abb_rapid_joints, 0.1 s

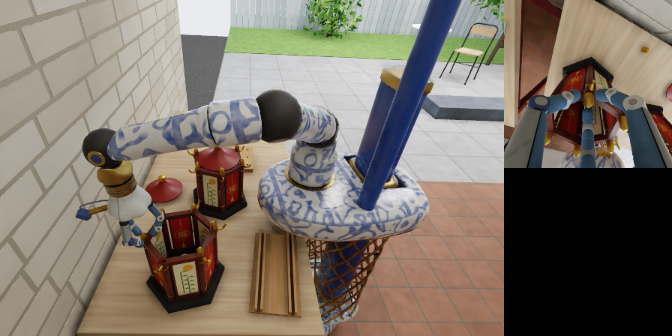R joints -55 59 -64 79 53 79 94, 548 193 211, -10 1 -99, -25 -97 2, 28, tips 0 -22 147, 19 11 146, -19 11 147. Torso joints 592. Base. Camera 387 682 765, -16 -79 -60, -99 16 4
MoveAbsJ [-55.1,59.2,-63.6,79.2,52.5,79.5,93.6], vmax, fine, tool0;
g_MoveTo 27.8;
Set_thumb [0.0,-21.9,146.5];
Set_index [19.1,10.6,146.3];
Set_middle [-19.1,10.9,146.6];
Set_torso [592.0];
Set_base [0.0,0.0,0.0];

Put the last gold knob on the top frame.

MoveAbsJ [-55.1,58.5,-63.9,78.7,51.9,80.3,94.0], vmax, fine, tool0;
g_MoveTo 28.1;
Set_thumb [0.0,-21.4,146.5];
Set_index [18.9,11.3,146.3];
Set_middle [-19.2,10.9,146.6];
